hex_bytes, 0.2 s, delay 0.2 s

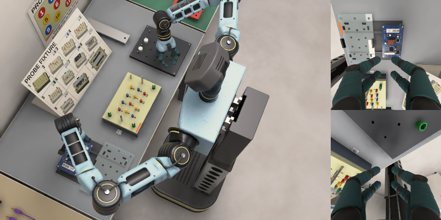R 75 1567 846, 16 90 -40, 91 1 41, 23, tips 18 -19 131, 19 20 131, -19 19 131, -19 -19 131. L -297 1493 432, 0 100 0, -90 0 43, 22, tips 19 19 131, 19 -19 131, -19 -19 131, -19 19 131. Base. Camera 1672, 4 93 36, 100 -4 0

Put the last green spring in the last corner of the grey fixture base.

9258F985081080083ACC48008008008008008008008008008008008007FB8007FF800800800CDC800800800800800800800800800800800800800800800
